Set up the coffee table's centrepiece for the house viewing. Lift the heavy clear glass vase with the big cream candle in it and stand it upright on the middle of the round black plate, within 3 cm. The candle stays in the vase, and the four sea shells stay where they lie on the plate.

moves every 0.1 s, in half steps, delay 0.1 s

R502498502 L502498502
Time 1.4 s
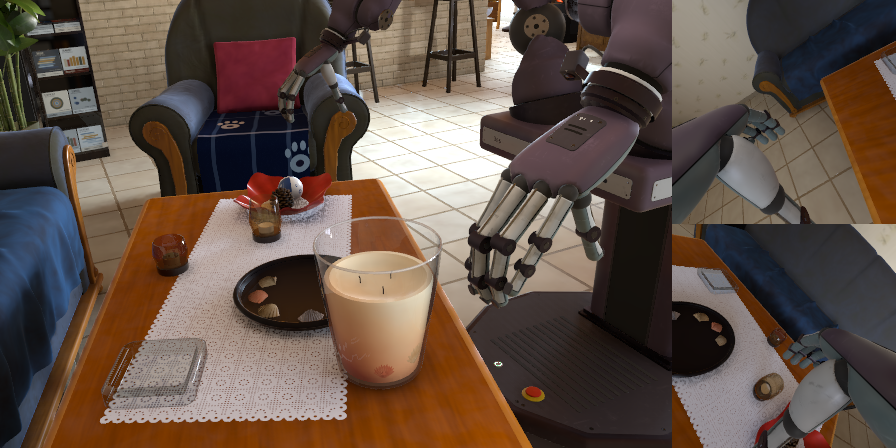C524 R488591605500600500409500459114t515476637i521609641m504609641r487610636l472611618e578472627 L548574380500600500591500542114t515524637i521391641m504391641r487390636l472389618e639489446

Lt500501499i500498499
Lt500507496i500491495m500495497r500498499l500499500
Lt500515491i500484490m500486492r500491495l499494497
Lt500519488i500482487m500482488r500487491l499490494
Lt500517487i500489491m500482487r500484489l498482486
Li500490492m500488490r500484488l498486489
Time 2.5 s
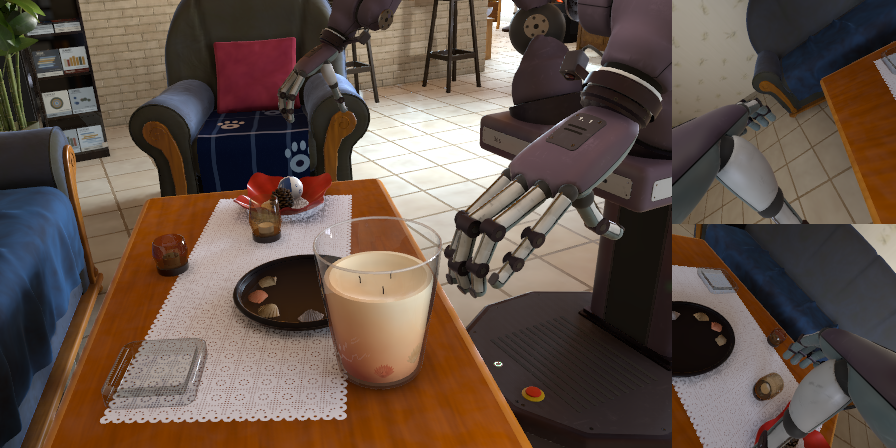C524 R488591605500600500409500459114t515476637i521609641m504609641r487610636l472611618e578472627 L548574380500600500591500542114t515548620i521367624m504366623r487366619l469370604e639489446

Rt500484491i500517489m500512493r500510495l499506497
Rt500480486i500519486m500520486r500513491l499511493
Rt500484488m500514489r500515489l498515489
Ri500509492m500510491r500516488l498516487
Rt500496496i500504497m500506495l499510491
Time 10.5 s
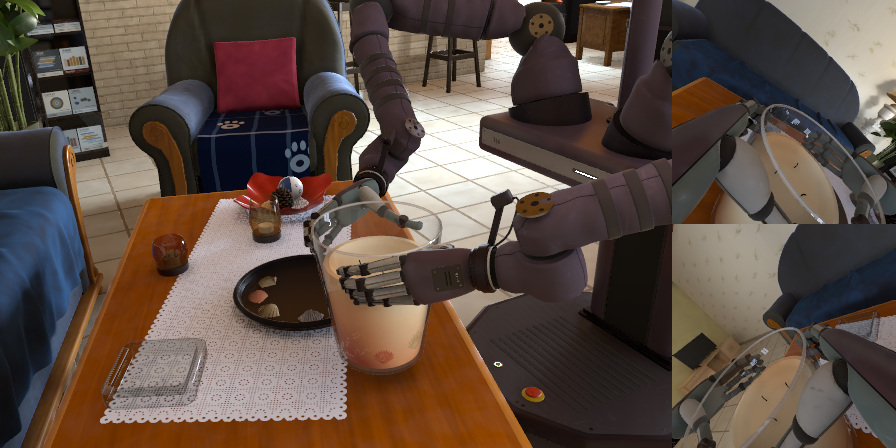C524 R513613483531530410405502468114t505454621i515638620m501636622r485631623l469628606e522534607 L520613464461530587591499542114t505545622i516361620m502364622r485369623l470372606e647555421

hold
hold
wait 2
R511474487 L490476536
R506470494 L486472543498510504500
R500466508500498504500 L477468557
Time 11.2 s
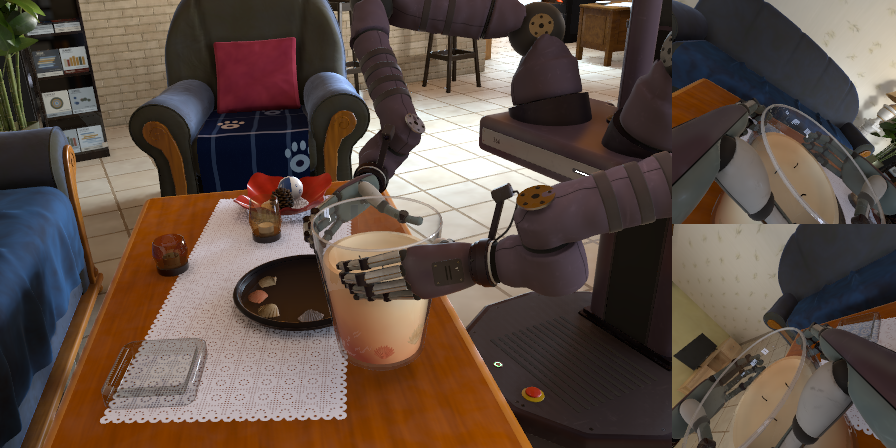C524 R513611483531529410405502468114t505454621i515638620m501636622r485631623l469628606e522532607 L520611464461530587591499542114t505545622i516362620m502364622r485369623l470372606e647553421

R493462520500500506500 L470464569498514504500
R486462535500502504500 L462464584500516502500
R479464547498502504500 L455466596500518502500
R473466561498504504500 L446468607500518502500
R468470570498506504500 L442472617498520502500
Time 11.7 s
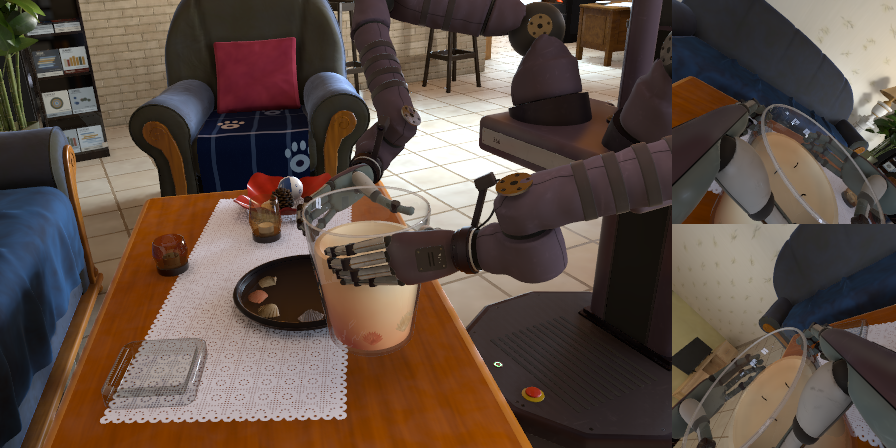C524 R509609491528530409404502472114t504454621i515638620m501636622r485631623l469628606e524528614 L516608472464529589593499538114t505545622i516361620m502364622r485369623l470372606e640552421

R466472576500506506500 L439474625498520502500
R464474578500508506500 L437478627498520504500
R462476580500508506500 L437480629500522504500
R462478578498508504500 L437480629500522502500
R462478578498508504500 L439480629500522502500
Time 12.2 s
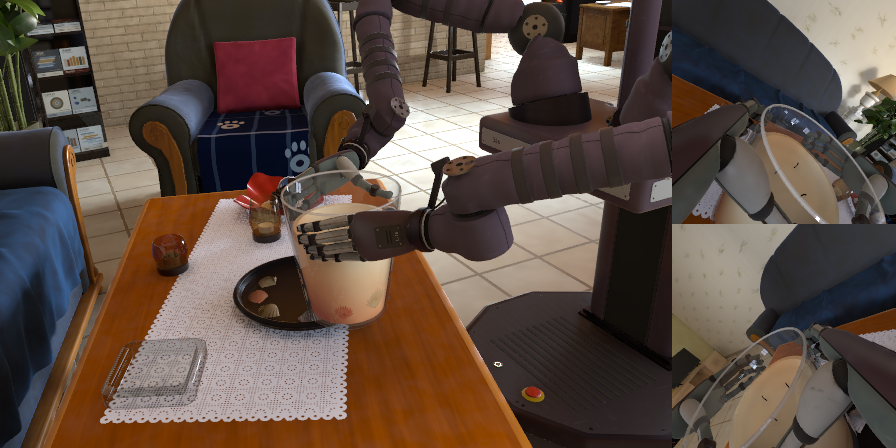C524 R500607510519530407402502480114t504454621i515638620m501636622r485631623l469628606e529525628 L505607490472529591596499530114t505545622i516361620m502364622r485369623l470372606e625553424

R462478578498506504500 L441480627498520502500
R464478574500506506500 L443478625498520502500
R464478568500506506500 L446478619498520502500
R469480560500506506500 L452480612500518502500
R473482551500504504500 L457482602500518502500
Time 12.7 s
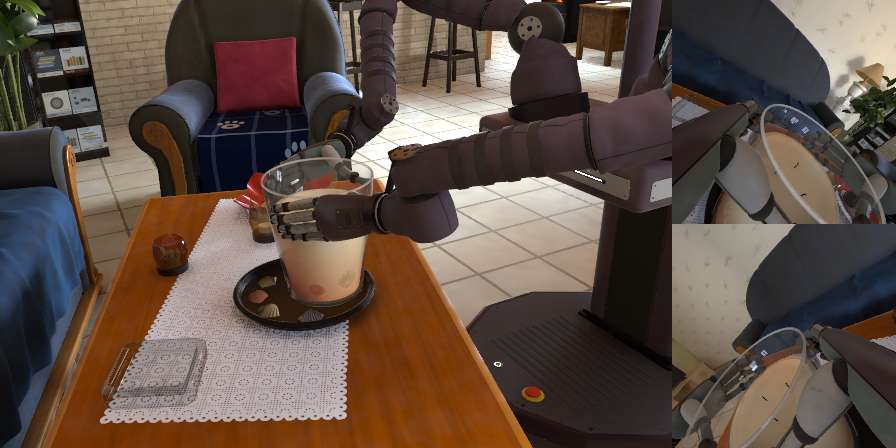C524 R490607529510530405401502490114t504454621i515638620m501636622r485631623l469628606e535523641 L493607509481530594598499520114t505545622i516361620m502364622r485369623l470372606e607553432

R478484539500502504500 L465484592500516504500
R482488529500500506500e509496513 L472486583
R487490517500498506500 L478492571498512502500
R492496508500498506500 L485496561498512502500
R496500498 L489502552
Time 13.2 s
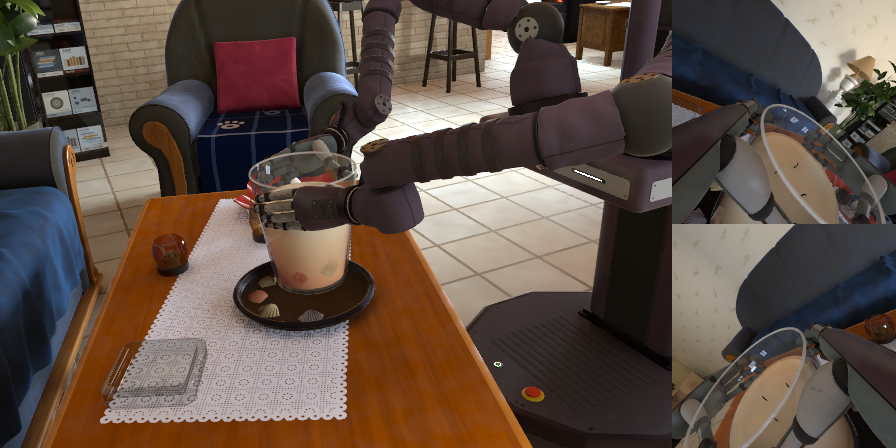C524 R484609542505530405400502496114t504454621i515638620m501636622r485631623l469628606e540523647 L486608522486529595599499514114t505545622i516361620m502364622r485369623l470372606e596555439

R501504490500496504500 L494504544
R503508482 L498510538
R505512478 L502512532
R507514476 L504514530
R507514476 L505514528
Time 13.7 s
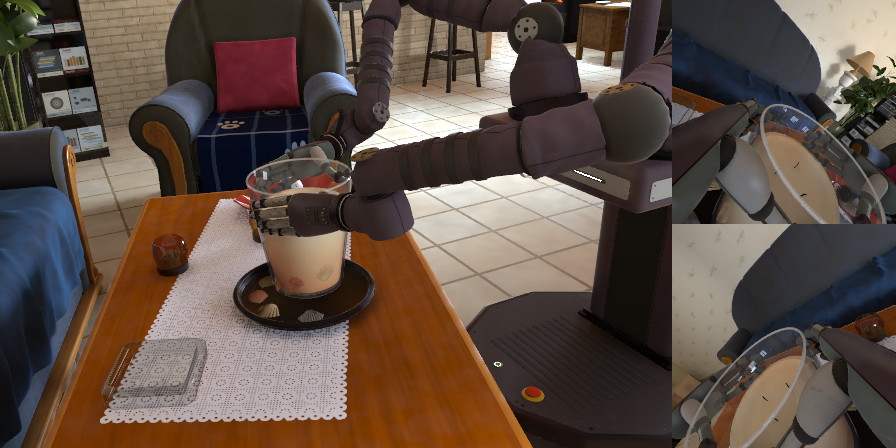C524 R482613545503529404400502497114t504454621i515638620m501636622r485631623l469628606e539528648 L484614525488530595599499513114t505545622i516361620m502364622r485369623l470372606e592559442

R507512476 L504512530
R507508476 L506510530
R509508478 L506508532
R511506479 L508508532
R509506476 L506508530
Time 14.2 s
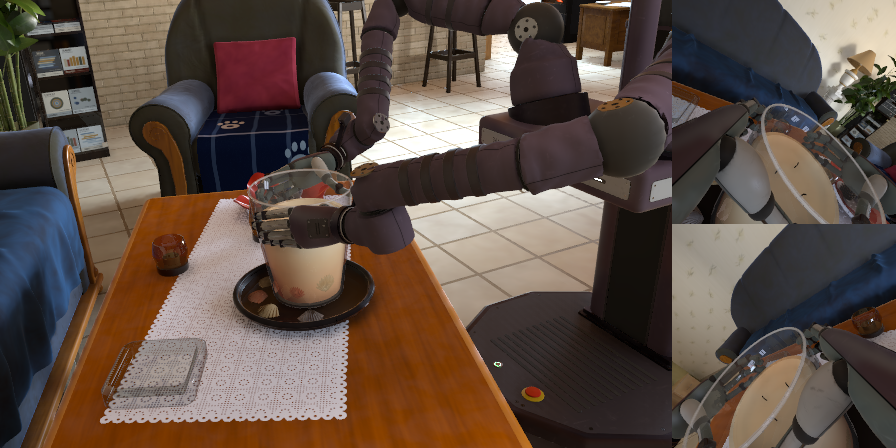C524 R483619545503529404400502497114t505454621i516638620m502636622r486631623l469628606e538533649 L484619525488530595599499513114t506545622i517361620m502364622r486369623l470372606e592564443

hold
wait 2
L506500532
hold
R509496480t502501501i501496503m500498501r500499500 L507500526t501498501i501504502m500502501r500501500
R509496488t499500500i500500501m500500501r500501500 L507500518t499500500i500500501m500500501r500499500
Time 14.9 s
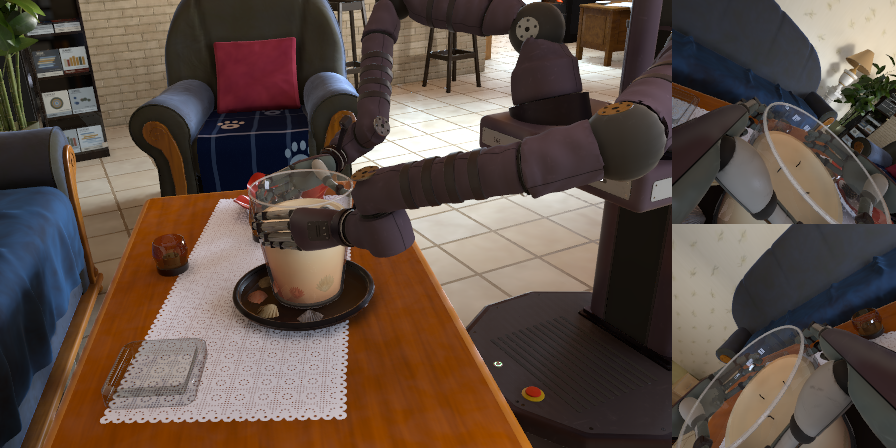C524 R483620546503530405400500497114t511454622i518638620m504636622r488631623l469628606e538535649 L484620525488531594599501512114t512546622i519361620m505364622r488369623l470372606e592565443

R508496502t500499499i500499500m500500501r500501499l500501499 L508498504t500501499i500500501m500500501r500499499l500499499
R505494518i500499500m500499500 L509498486i500501501m500501501
R502492540 L510494462
R499486566t499500500 L509488436
R497476588t501499499i501499501r500502498l500502498 L511476414
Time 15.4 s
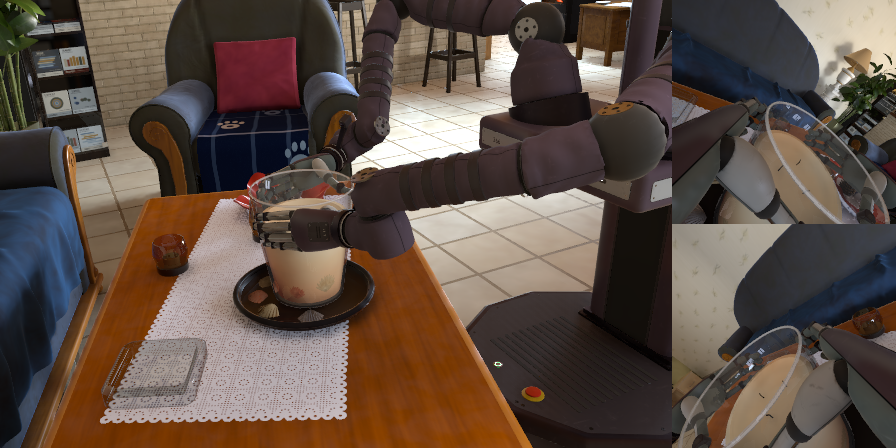C524 R483620547505529405400500495114t511453621i518639620m504636622r488632622l469629605e539535651 L485620524490530595599500510114t512547620i519360620m505363622r488368622l470371605e592565443

R497464600t502499499i502497502m500499501r500503497l499505495 L511464400t502501499i501503501m500501500r500497497l499495494
R502452606t504499499i502496502 L518450395i501504502m499502500l499495495
R508440605i502496502m500499501l500503497 L526440395t503501499i501504502
R519434597t502500500i501498502m500499501 L533434406t502500500
R526434583r500499500 L538434420
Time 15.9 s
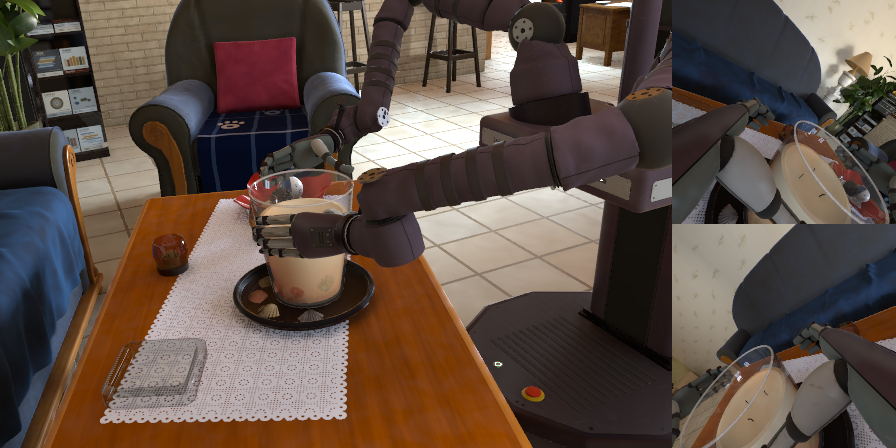C524 R483613567505530405400500495114t514452620i520635622m504635623r488635619l469634600e549527659 L488614505490530595599500510114t514548620i520365622m504366623r488365619l469366600e599559437

R528444568 L539442438i501501501m500500501
R528456548 L534456456r500501500
R520470529 L526470471
R513484515
R508492506 L508492494
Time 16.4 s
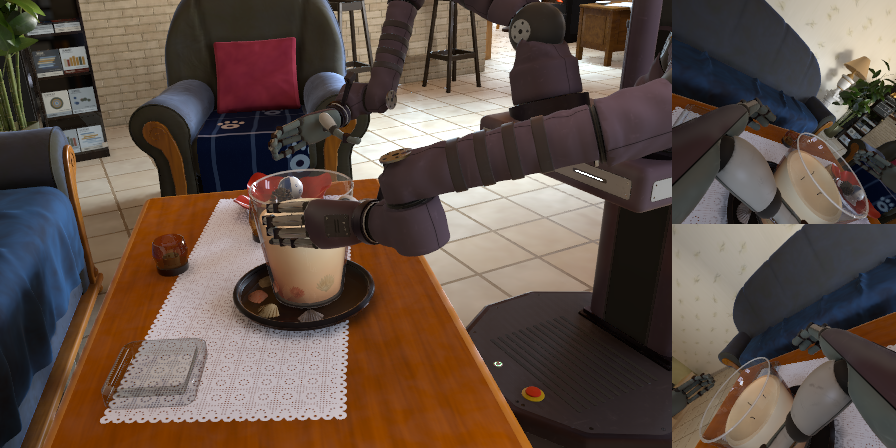C524 R488603580505530405400500495114t515452620i521634623m504634623r488634619l469634600e559515662 L494603493490530595599500510114t515548620i521366623m504366624r488366619l469366600e607550431

hold
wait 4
R502496500
L502496498
hold
hold
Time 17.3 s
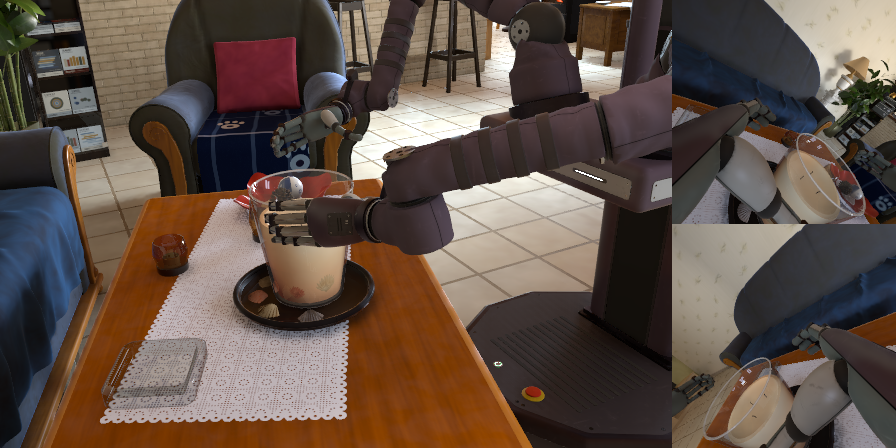C524 R488602580505530405400500495114t515452620i521634623m504634623r488634619l469634600e559514662 L495603492491530595600500510114t515548620i521366623m504366624r488366619l469366600e608550431

hold
hold
hold
hold
hold
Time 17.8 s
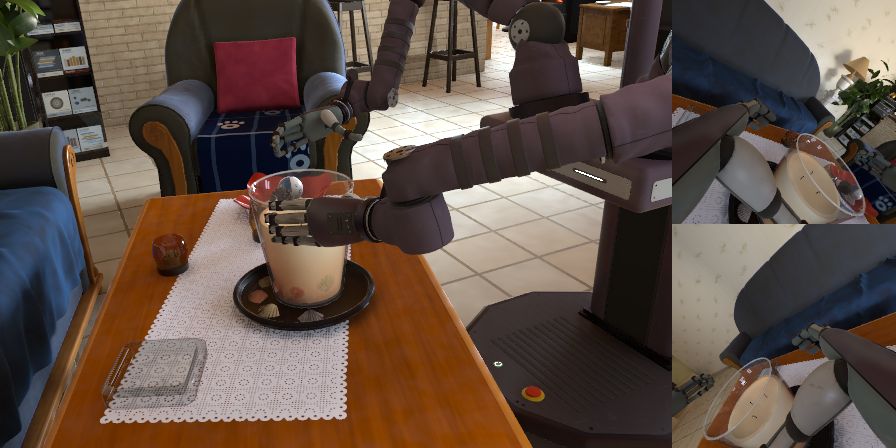C524 R488602580505530405400500495114t515452620i521634623m504634623r488634619l469634600e559514662 L495602492491530595600500510114t515548620i521366623m504366624r488366619l469366600e608549431

hold
hold
hold
hold
hold
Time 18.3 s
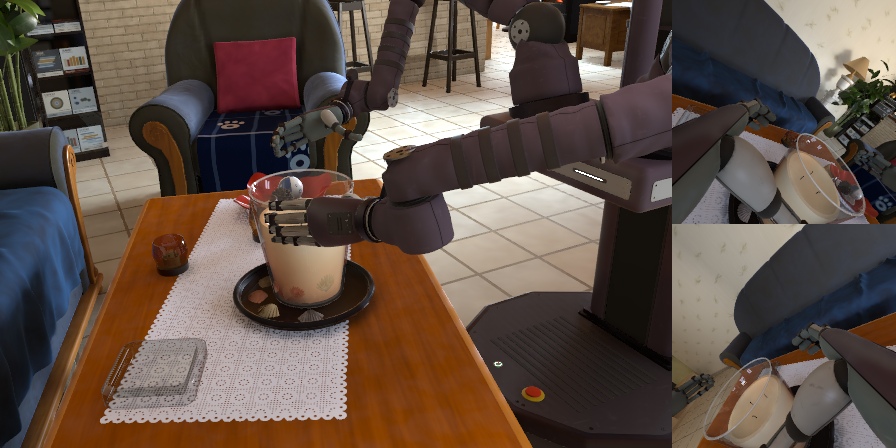C524 R488602580505530405400500495114t515452620i521634623m504634623r488634619l469634600e559514662 L495602492491530595600500510114t515548620i521366623m504366624r488366619l469366600e608549431

done
